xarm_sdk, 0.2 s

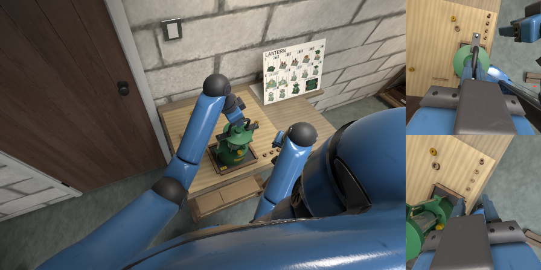R 323 -458 177, 26 -26 -93, -79 -62 -5, 42. L 437 -303 285, -1 -47 -88, -100 1 0, 11. Base. Camera 97 -26 815, 52 -20 -83, -36 -93 0
right.set_servo_cartesian([322.5, -458.4, 177.5, -177.1, -21.7, -52.9])
right.set_gripper_position(382)
left.set_servo_cartesian([436.8, -303.5, 284.6, 179.9, -27.9, -90.5])
left.set_gripper_position(100)
base.move(0.0, 0.0, 0.0)

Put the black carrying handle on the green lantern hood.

right.set_servo_cartesian([322.5, -458.2, 177.6, -177.1, -21.7, -52.9])
left.set_servo_cartesian([436.9, -303.6, 280.5, 180.0, -28.0, -90.5])
left.set_gripper_position(70)
